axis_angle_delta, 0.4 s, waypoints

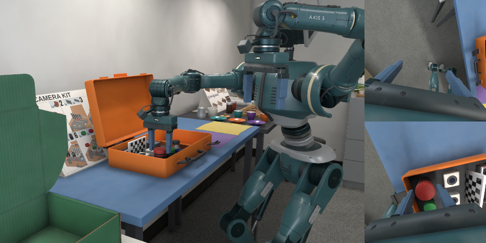R 584 -15 89, 0 -1 -100, 58 -82 1, 57. L 461 351 299, 0 0 -100, 0 -100 0, 110. Base. Camera 1009 965 417, -45 -87 -21, -89 46 1

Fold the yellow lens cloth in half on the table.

right position: 0.0 0.0 1.5; gripper: 5.5
left position: 0.0 0.0 0.0
base: 0.0 0.0 0.0
